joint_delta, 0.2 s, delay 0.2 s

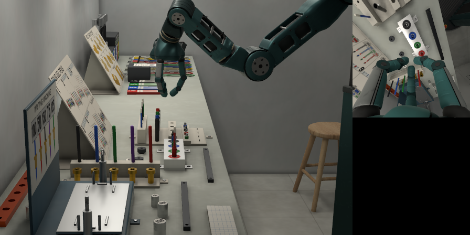R joints -76 44 87 -40 -111 -130, 264 476 208, -2 1 -100, -100 -7 1, 14, tips 0 -15 153, 13 8 153, -13 7 152. Torso joints 676. Base. Camera -1227 1226 564, 86 -45 -25, -46 -89 1

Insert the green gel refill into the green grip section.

R616524447554578442499t500500500i500500500m500500500 B500500500
